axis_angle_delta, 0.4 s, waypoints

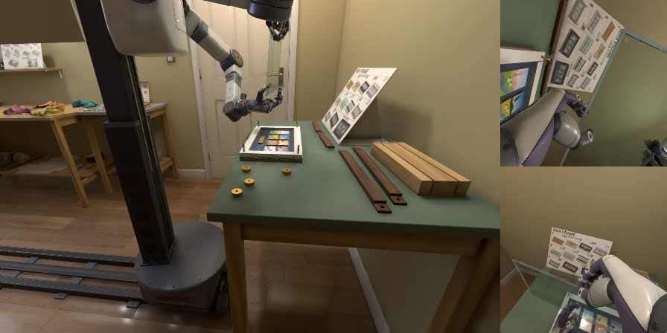R 464 52 1183, 12 47 -88, 97 -24 0, 0, tips 14 40 124, 22 52 125, 6 50 124, -10 43 56, -22 41 51. L 455 60 1001, 40 -55 74, -88 1 48, 31, tips 15 -24 124, 24 -69 125, 6 -70 125, -10 -41 66, -21 -39 59. Base. Camera 299 -889 1078, 5 92 -40, 100 -6 -3

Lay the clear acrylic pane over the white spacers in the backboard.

right position: 0.0 0.0 0.1; gripper: 0.0; thumb: 0.5 3.9 -2.3; index: -0.3 -1.8 -0.9; middle: -0.2 -2.1 -1.4; ring: 0.0 0.0 0.0; little: 0.1 0.0 0.1
left position: 0.0 0.0 -0.1; rotation: -0.01 -0.01 -1.00 0.2; gripper: 1.9; thumb: 0.0 -0.5 0.0; index: 0.0 0.8 0.0; middle: 0.0 0.5 0.0; ring: 0.0 0.0 -0.1; little: -0.1 -0.1 -0.1
base: 0.0 0.0 0.0
